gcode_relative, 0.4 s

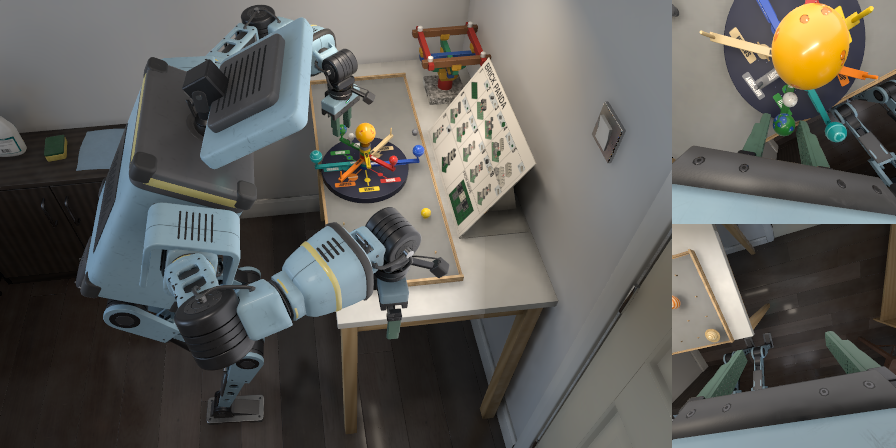R 445 -400 321, 0 0 -100, 0 -100 0, 110. L 436 309 132, 0 0 -100, -71 -70 0, 37. Base. Camera 309 -994 1299, 5 63 -77, 99 -11 -3

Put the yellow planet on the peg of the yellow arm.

T2 G91 G1 X19.1 Y-23.6 Z65.7 A0.0 B0.2 C2.9 S37.4
